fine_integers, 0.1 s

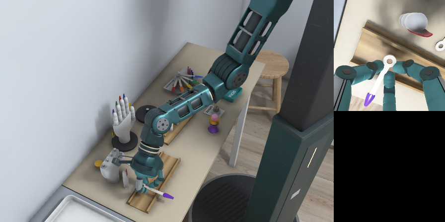R 84 470 50, 0 0 -100, 41 -91 0, 12, tips 0 -19 153, 13 8 152, -8 4 152. Base. Camera -475 801 997, 59 -42 -69, -59 -81 0
8432,47044,4965,-30712,-6553,-17,1188,0,-1867,15336,1330,768,15207,-752,434,15237,0,0,0

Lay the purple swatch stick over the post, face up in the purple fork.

8645,46816,5113,-30712,-6623,-8,0,0,-1516,15214,1212,715,15157,-560,297,15120,1,-1,0
